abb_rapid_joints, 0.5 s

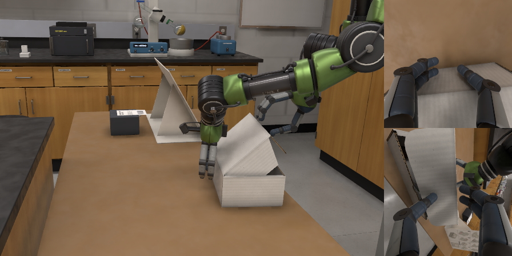R joints -50 -14 114 -7 -93 48, 390 0 184, 75 1 -66, 66 1 75, 42, tips 0 -29 145, 12 29 146, -12 29 146. L joints -17 22 52 42 -73 82, 551 6 52, 5 -1 -100, -21 -98 0, 35, tips 0 27 146, 12 -26 146, -12 -26 146. Torso joints 756. Base. Camera 671 963 464, -7 -95 -29, -100 7 3
T_ROB_R: MoveAbsJ [-49.7,-14.2,113.7,-6.8,-93.5,48.2], vmax, fine, tool0;
T_ROB_R: g_MoveTo 41.5;
T_ROB_R: Set_thumb [0.0,-29.5,145.1];
T_ROB_R: Set_index [11.5,29.2,146.4];
T_ROB_R: Set_middle [-11.5,29.1,146.3];
T_ROB_L: MoveAbsJ [-16.9,22.0,52.4,41.7,-72.7,81.7], vmax, fine, tool0;
T_ROB_L: g_MoveTo 35.3;
T_ROB_L: Set_thumb [0.0,26.7,145.6];
T_ROB_L: Set_index [11.5,-25.9,146.1];
T_ROB_L: Set_middle [-11.5,-25.6,146.1];
Set_torso [756.5];
Set_base [0.0,0.0,0.0];

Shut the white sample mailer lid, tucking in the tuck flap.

T_ROB_R: MoveAbsJ [-49.0,-14.0,109.0,-7.5,-88.1,47.9], vmax, fine, tool0;
T_ROB_R: g_MoveTo 43.0;
T_ROB_R: Set_thumb [0.0,-31.4,146.2];
T_ROB_R: Set_index [11.5,29.3,146.4];
T_ROB_R: Set_middle [-11.5,29.2,145.9];
T_ROB_L: MoveAbsJ [-17.2,20.9,54.0,41.8,-72.9,82.2], vmax, fine, tool0;
T_ROB_L: g_MoveTo 35.0;
T_ROB_L: Set_thumb [0.0,26.4,145.3];
T_ROB_L: Set_index [11.5,-25.8,146.1];
T_ROB_L: Set_middle [-11.5,-25.5,146.2];
Set_base [0.1,-0.1,0.0];
